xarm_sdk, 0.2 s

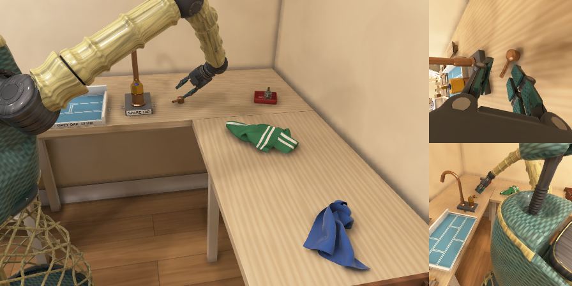R 842 -267 949, 10 73 -68, -1 -68 -74, 40. Base. Camera -522 -1013 1604, 79 34 -52, 41 -91 3
arm.set_servo_cartesian([842.0, -266.6, 949.3, -132.6, -3.3, -4.4])
arm.set_gripper_position(300)
base.move(0.0, 0.0, 0.0)

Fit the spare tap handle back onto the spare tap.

arm.set_servo_cartesian([845.2, -258.5, 948.7, -141.7, -9.9, -6.3])
arm.set_gripper_position(331)
base.move(0.2, 0.0, 0.0)
